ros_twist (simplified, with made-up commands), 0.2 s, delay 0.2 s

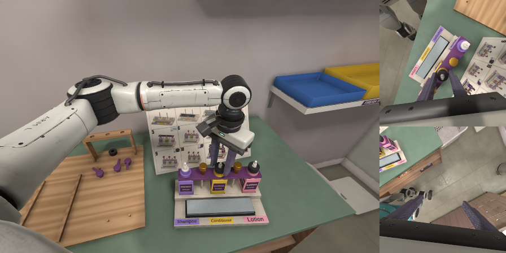R 297 -412 387, 0 0 -100, 0 -100 0, 128. L 487 95 156, 0 0 -100, 32 95 1, 40. Base. Head 26 38. Camera 148 38 576, 71 34 -62, 44 -90 0

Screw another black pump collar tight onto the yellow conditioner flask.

right_twist: {linear: {x: 0.000, y: 0.000, z: 0.000}, angular: {x: 0.00, y: 0.00, z: 0.00}}
right_gripper: {position: 0.128}
left_twist: {linear: {x: -0.003, y: -0.001, z: 0.003}, angular: {x: -0.04, y: -0.03, z: 2.05}}
left_gripper: {position: 0.040}
cmd_vel: {linear: {x: 0.000, y: 0.000}, angular: {z: 0.00}}
head: {pan: 0.00, tilt: 0.00}
